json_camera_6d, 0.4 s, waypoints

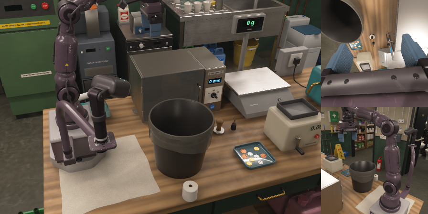R -36 -296 1165, 0 82 57, -33 -54 77, 94. Camera 937, 1 -82 -57
{"arm": {"position": [-0.036, -0.296, 1.165], "rotation": [-0.944, 0.186, -0.274, -0.331, -0.540, 0.774], "gripper": 0.094}}

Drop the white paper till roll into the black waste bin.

{"arm": {"position": [0.008, -0.153, 1.097], "rotation": [-0.829, 0.379, -0.410, -0.557, -0.502, 0.662], "gripper": 0.094}}
